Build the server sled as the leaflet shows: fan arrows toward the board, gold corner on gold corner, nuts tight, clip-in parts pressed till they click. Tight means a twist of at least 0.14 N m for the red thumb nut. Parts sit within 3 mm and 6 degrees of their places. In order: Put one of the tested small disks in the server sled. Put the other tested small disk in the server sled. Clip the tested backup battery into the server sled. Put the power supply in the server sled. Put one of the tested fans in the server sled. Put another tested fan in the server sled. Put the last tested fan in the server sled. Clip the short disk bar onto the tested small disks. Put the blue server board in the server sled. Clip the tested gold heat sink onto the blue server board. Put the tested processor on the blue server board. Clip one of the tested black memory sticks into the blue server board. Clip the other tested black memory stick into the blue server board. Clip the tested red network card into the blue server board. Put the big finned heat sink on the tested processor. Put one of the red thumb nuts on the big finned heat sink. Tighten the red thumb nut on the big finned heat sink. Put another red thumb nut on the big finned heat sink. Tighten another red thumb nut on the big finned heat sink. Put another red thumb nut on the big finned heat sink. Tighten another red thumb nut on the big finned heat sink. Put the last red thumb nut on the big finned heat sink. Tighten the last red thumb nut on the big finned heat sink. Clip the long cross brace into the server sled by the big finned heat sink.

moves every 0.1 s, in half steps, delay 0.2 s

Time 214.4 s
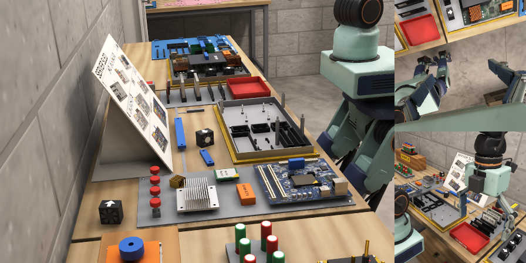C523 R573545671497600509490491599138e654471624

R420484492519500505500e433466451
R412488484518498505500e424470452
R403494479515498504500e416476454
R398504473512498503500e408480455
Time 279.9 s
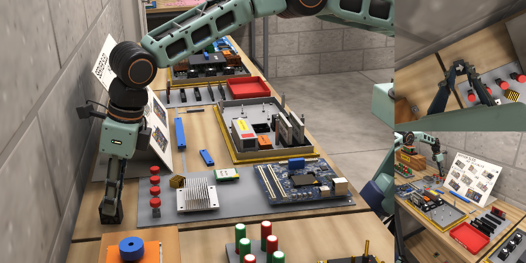C523 R451609440474597502507500600027e546520477

R500500500500500500490
hold
hold
hold
hold
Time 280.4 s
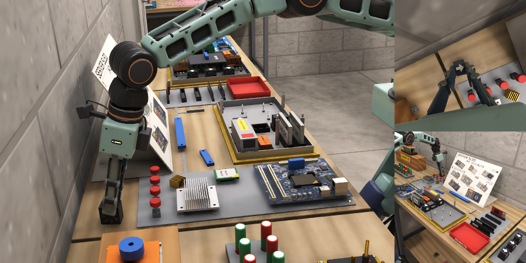C523 R451609440474597502507500600027e546520477

R502482504
R507462512e506468519
R527448536500498500500
R549448562499496498500
R568454581499496498500
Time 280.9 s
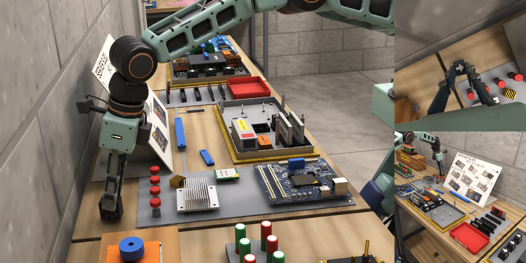C523 R452605441474596502507500600027e547517478

R577466591499496498500
R582476593501496497500
R587480593501494497500
R589482592501494497500
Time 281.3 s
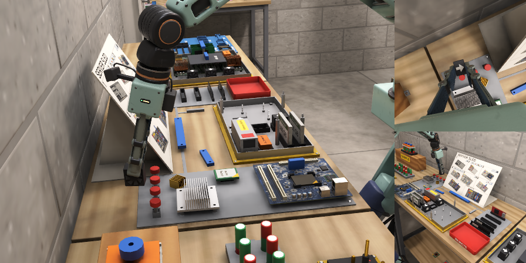C523 R465595457473596500504501600027e557494492

R589484592501494497500
R588486590500494496500
R588488590501494497500
R590488590501494497500
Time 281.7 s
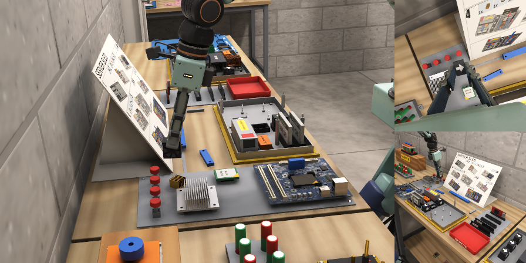C523 R484591478473596499500501600027e573477504

R590490591501496497500
R588492590501496497500
R589496592501494497500
R587498593499494498500
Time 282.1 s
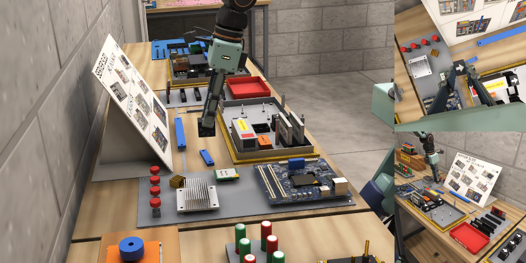C523 R503588498473596498496500600027e590467512

R584502592499496498500
R583510595501496497500
R579518594501496497500
R568534590
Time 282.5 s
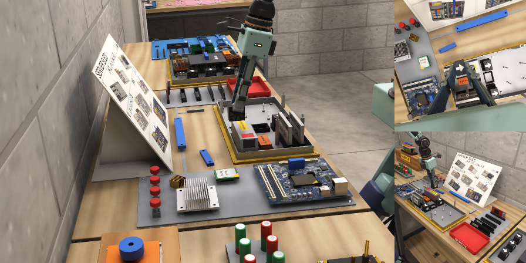C523 R522588518473596497492501600027e606462514

R553550581502498499500
R531556556
R510550528
R501532508
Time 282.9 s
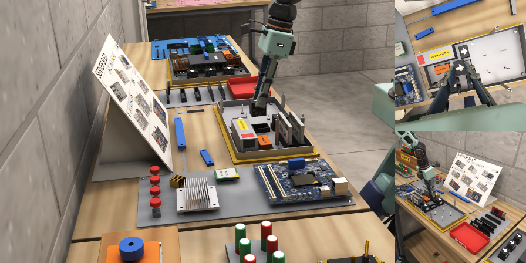C523 R536595538474596496490501599027e610462519

hold
hold
hold
hold
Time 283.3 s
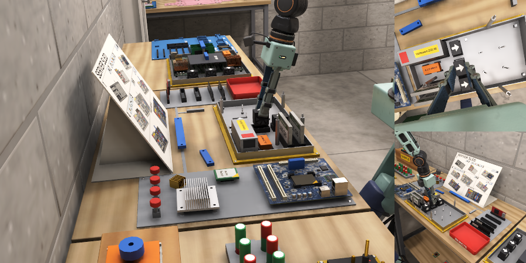C523 R538602541474597497490500599027e605464525

hold
R498502501
R496506502
R496510502
R500512500
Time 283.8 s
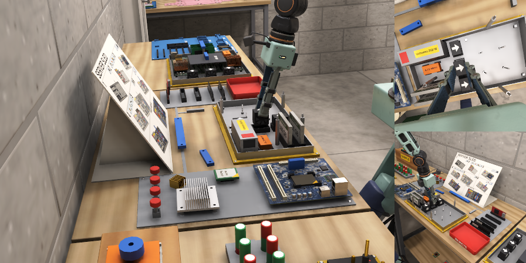C523 R537602541474596497490500599027e605464525

R502512499
R500512500
R498512501
R498510501
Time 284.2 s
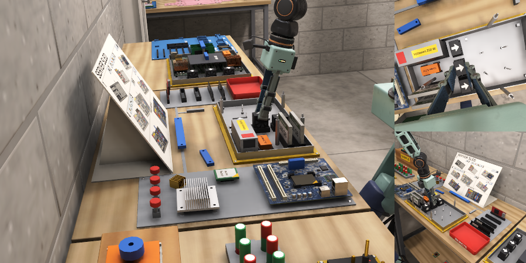C523 R537605541474596497490500599027e603465527

R498510501500500500500
R498510501
hold
hold
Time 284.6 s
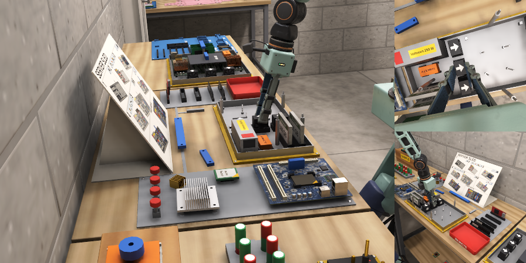C523 R537607541474597497490500599027e602466528

R498502501500500500510
R498502501500500500509
hold
hold
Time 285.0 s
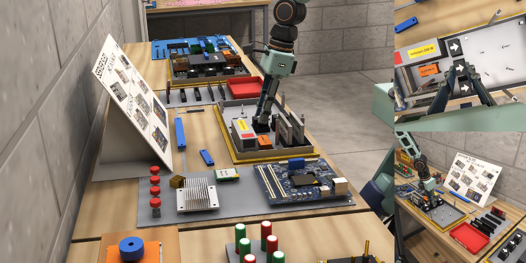C523 R537608541474597497490500599030e601466529

R502496499
R502480499
R498460496500504500500
R485440485496518495500
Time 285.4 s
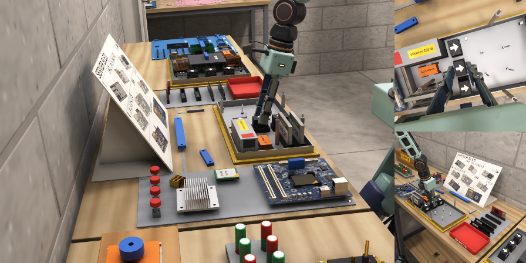C523 R537607541474597497490500599036e601466529

R467436469492536492500
R444452448489552490500e489498470
R432474436487562486500
R424494431487570486500
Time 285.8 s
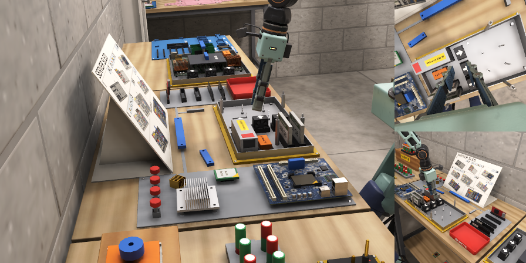C523 R532595536477597498509504600036e606463520

R421506425489576485500
R421516423491580484500
R420528422492584486500
R423542424495580489500
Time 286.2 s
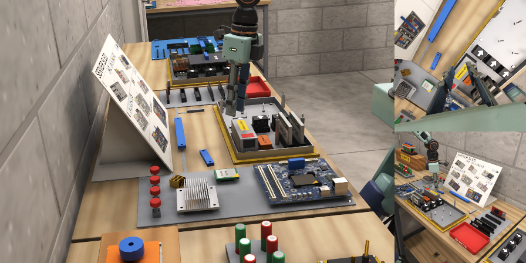C523 R518593523487599499552508585036e594466516

R433552431498572490500
R452556451499554492500
R474554474498534496500
R490536491500520500500
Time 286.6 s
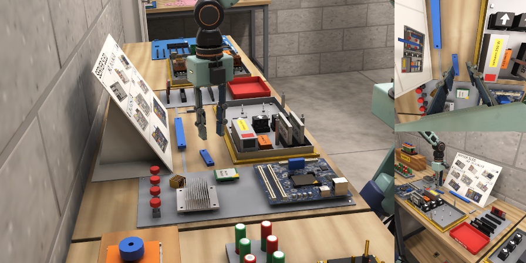C523 R500603505498600500593501537036e573477508

R497514497
R500502500
hold
hold
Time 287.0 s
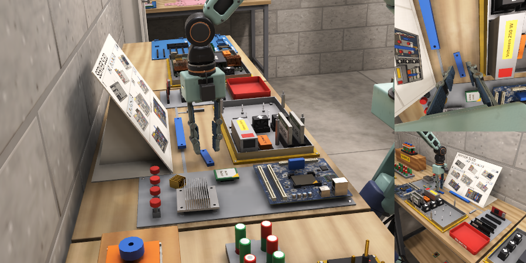C523 R498610503500600500597500525036e566483505

R500504500
R498512501497500499500
R498518501
R498518501
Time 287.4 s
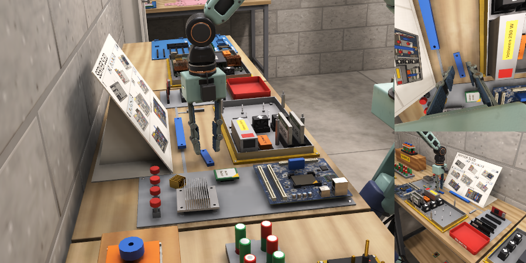C523 R498610503500600500597500525036e566483505

R502516499
R502512499
R500506500
R500502500
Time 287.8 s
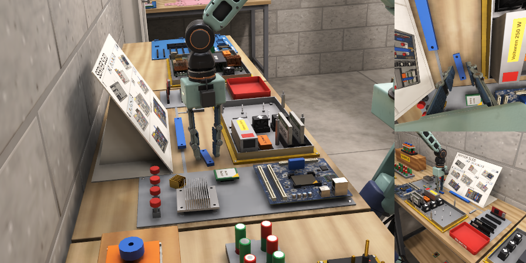C523 R498614503500600499597500525036e564485505

R500500500500498500474
hold
hold
hold
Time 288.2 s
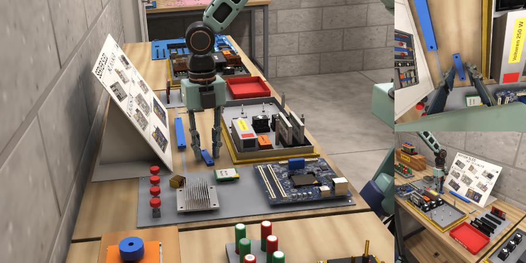C523 R498615503500600499597500525033e563486505

hold
hold
hold
hold
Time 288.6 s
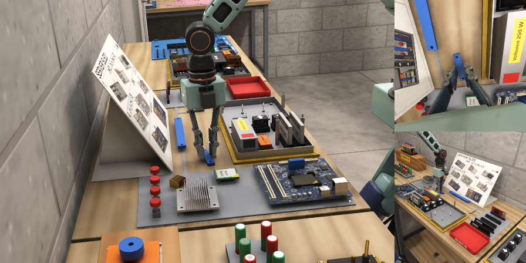C523 R498615503500600499597500526017e563486505

R501484502500498500500
R505464502500492500500
R522442506500476500500
R544428511500460500500
R572424519500442500500
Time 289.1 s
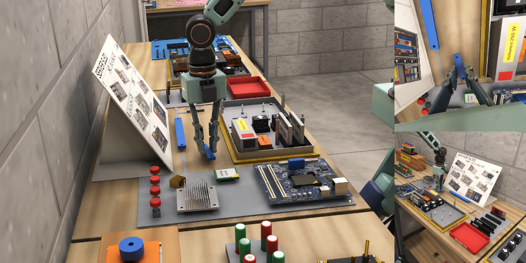C523 R499609503500600499595500530017e565484506

R592428525502430499500
R602436527501422497500
R606444528500418496500
R610454531500416496500
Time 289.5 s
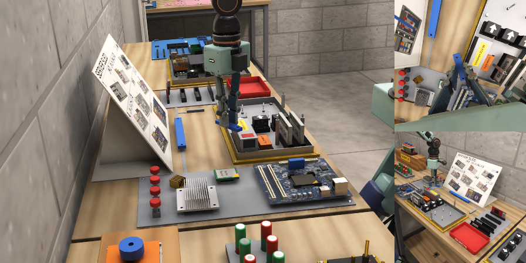C523 R515593508499600500572501569017e583471509

R614466531501418497500
R611488528499428498500
R601510526500440496500
R569530518500456496500
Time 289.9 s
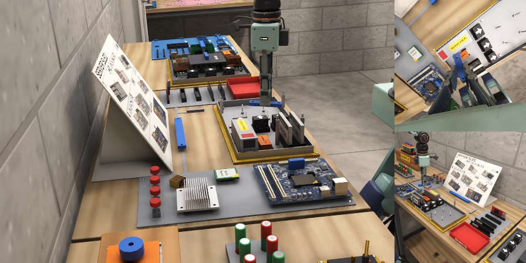C523 R539585514499600500519500598017e607462509

R536540508501472497500
R512528503499488498500
R503510501
R501500502500500500500
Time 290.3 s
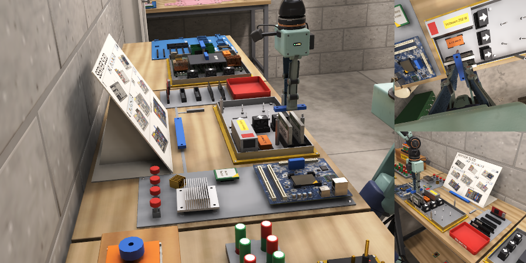C523 R552591518500600500490500599017e615460508

R500500500
hold
R499504498
R499510498
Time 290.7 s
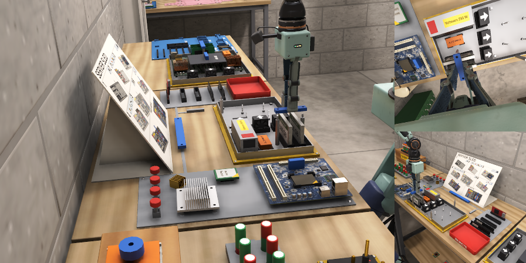C523 R552591518501600500489500599017e614460508

R498512501
R498512501
R500510500
R502512499
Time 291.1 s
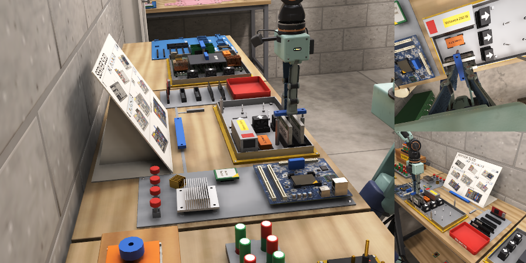C523 R552593518501600500489500599017e613460509

R500512500
R500510500
hold
hold
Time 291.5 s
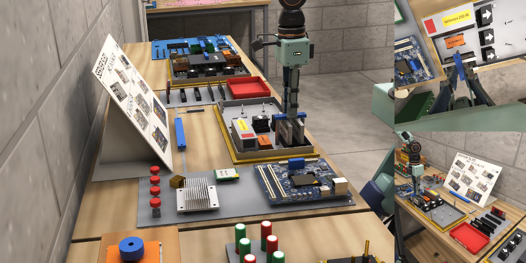C523 R552596518501600500490501599017e611461509

R500506500
R500512500
R500518500
R500524500
hold
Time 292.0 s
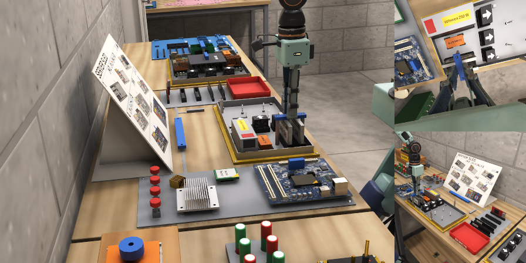C523 R552596517500600500490500599017e610461510

hold
R501512502
R501502502500500500513
R501500502
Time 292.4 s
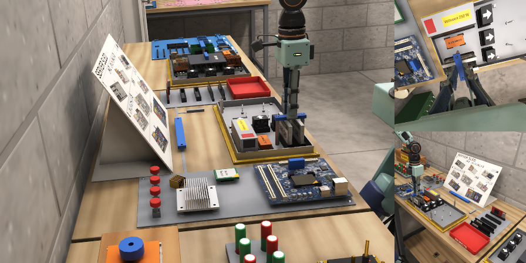C523 R552596517500600500490500599017e610461510

hold
hold
R499496498
R498476496
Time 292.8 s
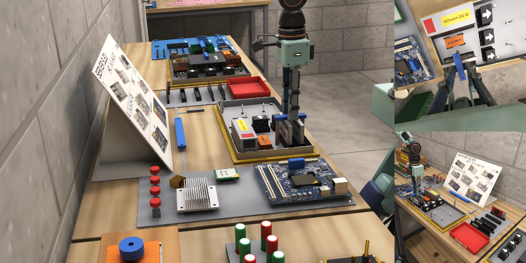C523 R552596518501600500490500599030e610461509

R498456486
R495454450
R491468410500500500497
R487494386
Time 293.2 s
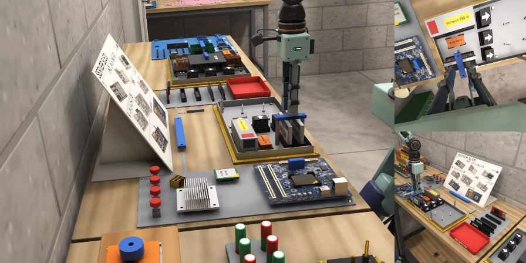C523 R552592517500600500490500599030e615460508

R489522380500500500500
R490544387
R491556399
R494560431
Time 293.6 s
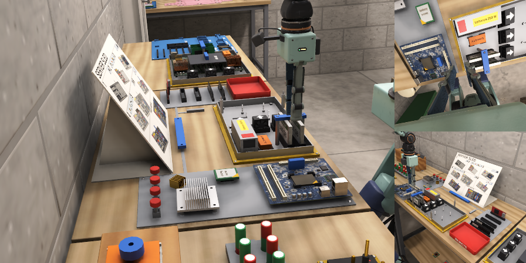C523 R550588497500600500490500599027e614460504

R497554464
R501532487e469510505
Re491504508
hold
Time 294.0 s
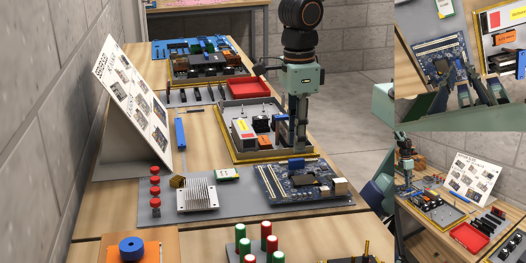C523 R549601478501600501490499599027e600463503

hold
R500512500498500501500
R500520500
R500524500
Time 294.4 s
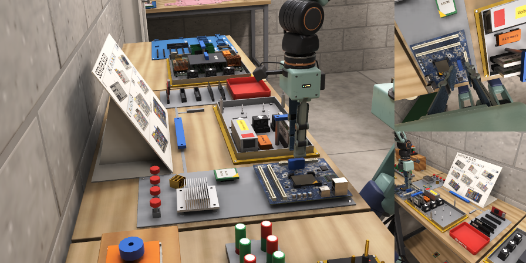C523 R549602478500600500490500599027e598464504

R500522500
R500518500
R500512500
hold
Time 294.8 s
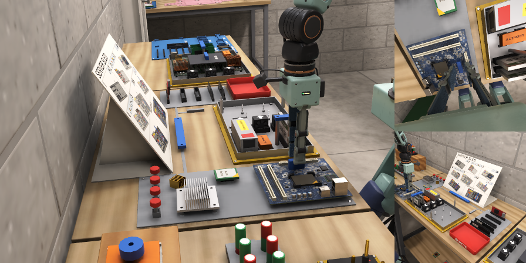C523 R549607478500600499490501599027e594465504

hold
hold
R500500500500500500473
hold
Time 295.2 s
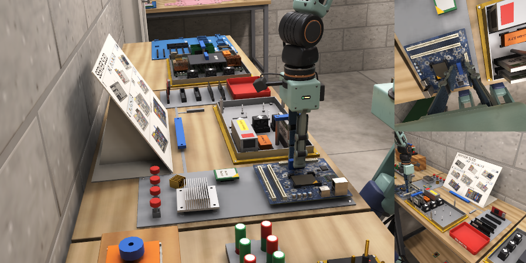C523 R549608478500600499490501599027e593466503

hold
hold
hold
hold
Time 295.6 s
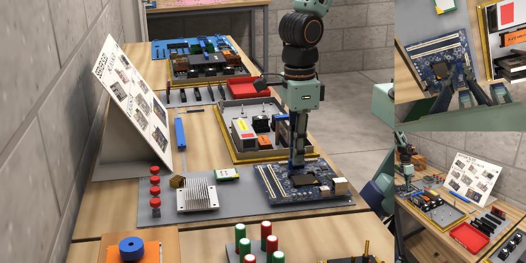C523 R549608478500600499490501599012e593466503

hold
hold
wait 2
R499480503
R498458510
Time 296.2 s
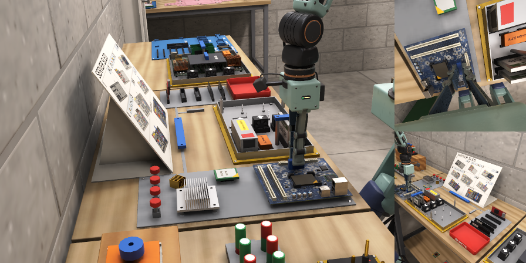C523 R549608478500600499490501599011e593466503

R495436533
R491424563
R487428591
R484442608
